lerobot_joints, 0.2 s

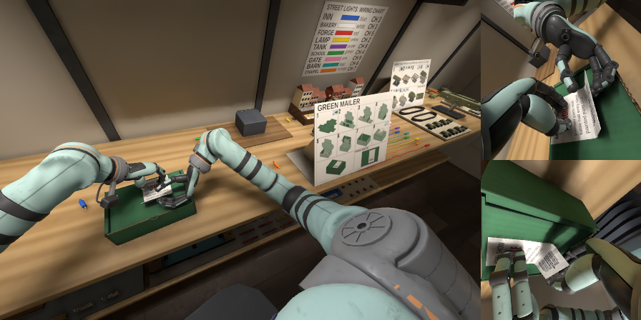R joints 36 31 -17 104 129 -105 -151, 447 -50 959, 25 97 -7, -66 11 -74, 14, tips 13 26 104, 17 53 105, 3 53 105. L joints 69 31 -52 93 92 -72 14, 501 -45 935, 3 -7 -100, -29 95 -8, 18, tips 8 -27 103, 17 -57 105, 4 -57 105. Torso joints 237. Base. Head -35 39. Camera 132 -50 1364, 54 -45 -71, -57 -81 8
{"right_j1.pos": 36.5, "right_j2.pos": 31.1, "right_j3.pos": -16.6, "right_j4.pos": 104.3, "right_j5.pos": 128.6, "right_j6.pos": -105.1, "right_j7.pos": -150.8, "right_grip.pos": 17, "right_thumb_x.pos": 12.5, "right_thumb_y.pos": 26.3, "right_thumb_z.pos": 104.3, "right_index_x.pos": 17.5, "right_index_y.pos": 53.1, "right_index_z.pos": 105.5, "right_middle_x.pos": 3.3, "right_middle_y.pos": 52.7, "right_middle_z.pos": 105.4, "left_j1.pos": 68.9, "left_j2.pos": 31.3, "left_j3.pos": -52.2, "left_j4.pos": 93.4, "left_j5.pos": 91.7, "left_j6.pos": -72.4, "left_j7.pos": 13.7, "left_grip.pos": 22, "left_thumb_x.pos": 8.0, "left_thumb_y.pos": -26.5, "left_thumb_z.pos": 103.0, "left_index_x.pos": 17.4, "left_index_y.pos": -56.7, "left_index_z.pos": 105.3, "left_middle_x.pos": 3.6, "left_middle_y.pos": -56.9, "left_middle_z.pos": 105.4, "t1.pos": 237.1, "forward.pos": 0.0, "left.pos": 0.0, "turn_left.pos": 0.0, "pan.pos": -35.4, "tilt.pos": 39.1}

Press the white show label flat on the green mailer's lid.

{"right_j1.pos": 36.5, "right_j2.pos": 31.2, "right_j3.pos": -16.6, "right_j4.pos": 104.4, "right_j5.pos": 128.7, "right_j6.pos": -105.1, "right_j7.pos": -150.7, "right_grip.pos": 16, "right_thumb_x.pos": 12.5, "right_thumb_y.pos": 27.0, "right_thumb_z.pos": 104.4, "right_index_x.pos": 17.4, "right_index_y.pos": 52.7, "right_index_z.pos": 105.3, "right_middle_x.pos": 3.8, "right_middle_y.pos": 52.4, "right_middle_z.pos": 105.4, "left_j1.pos": 67.9, "left_j2.pos": 31.4, "left_j3.pos": -52.4, "left_j4.pos": 94.2, "left_j5.pos": 90.9, "left_j6.pos": -71.9, "left_j7.pos": 13.9, "left_grip.pos": 32, "left_thumb_x.pos": 14.5, "left_thumb_y.pos": -18.8, "left_thumb_z.pos": 105.1, "left_index_x.pos": 17.4, "left_index_y.pos": -56.0, "left_index_z.pos": 105.3, "left_middle_x.pos": 3.7, "left_middle_y.pos": -56.3, "left_middle_z.pos": 105.6, "t1.pos": 236.8, "forward.pos": -0.1, "left.pos": 0.0, "turn_left.pos": 0.0, "pan.pos": -35.4, "tilt.pos": 39.1}
